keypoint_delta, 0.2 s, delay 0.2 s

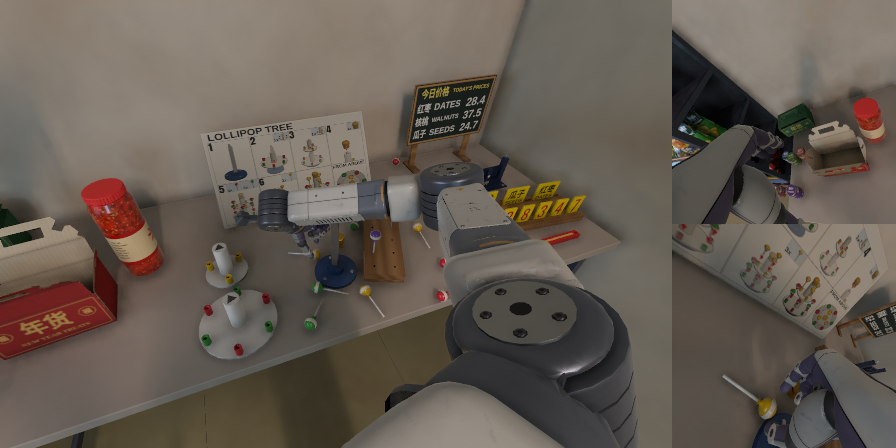R -58 588 576, 25 97 -6, 22 0 98, 23, tips 15 20 124, 15 73 125, 6 44 74, -10 40 66, -21 39 60. L -482 85 237, 0 100 0, 75 0 -66, 96, tips 15 12 123, 21 -106 124, 4 -106 125, -13 -107 122, -28 -104 102. Base. Head -48 42. Camera 632, 0 66 75, 100 0 0

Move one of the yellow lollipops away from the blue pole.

R503525499498500496500499505t500500500i500500500m500500500r500500500l500500501 L500500500 B500500500 E501500
